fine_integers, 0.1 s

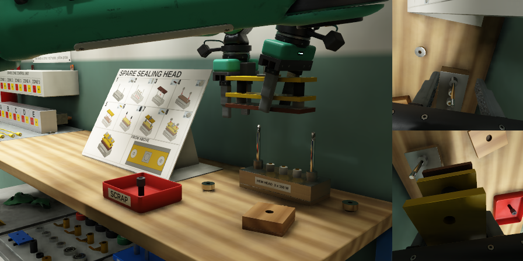R 663 -124 200, -7 25 -97, -97 -22 1, 56. L 694 41 169, 1 0 -100, 98 21 1, 56. Base. Camera 131 -698 278, 51 84 -17, 85 -52 -1
66262,-12403,19985,-23222,18561,3165,5576,69381,4114,16851,19683,24347,127,5619,0,0,0

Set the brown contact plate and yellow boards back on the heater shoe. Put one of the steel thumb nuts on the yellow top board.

70452,-11146,19370,-23167,18526,3096,4575,69275,4838,17037,19724,24395,108,5619,8,5,6
